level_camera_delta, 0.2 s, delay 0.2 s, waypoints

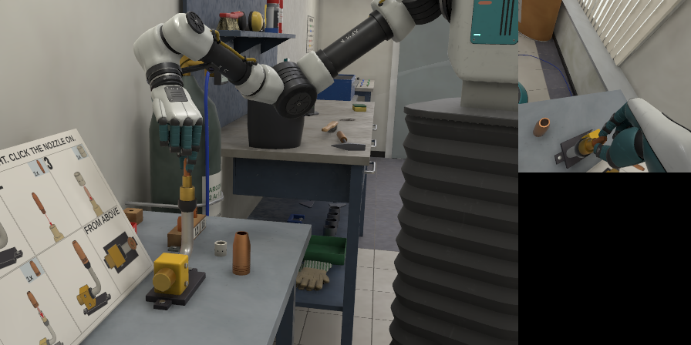R -125 219 1008, 0 100 0, 46 0 -89, 1, tips 15 35 125, 16 59 126, 7 43 74, -10 41 66, -21 39 60. Base. Camera 1256, 0 23 97, 100 -2 0

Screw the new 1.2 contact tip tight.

R500500501500525500499t502516494i503484493m500500495r500500496l501501496 B500500501
